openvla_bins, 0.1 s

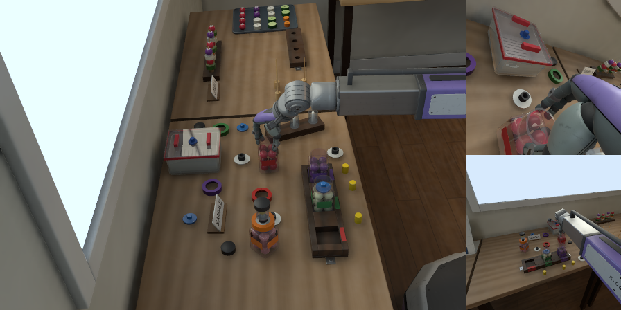R 98 -37 1553, 9 77 63, -69 -42 60, 42, tips 15 15 122, 24 72 123, 6 73 123, -9 29 71, -16 30 61. Base. Camera 1071, -9 -77 -64

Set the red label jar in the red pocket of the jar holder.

127 127 117 127 128 125 75 128 128 128 128 128 128 128 128 128 128 128 127 128 128 128 128 128 128
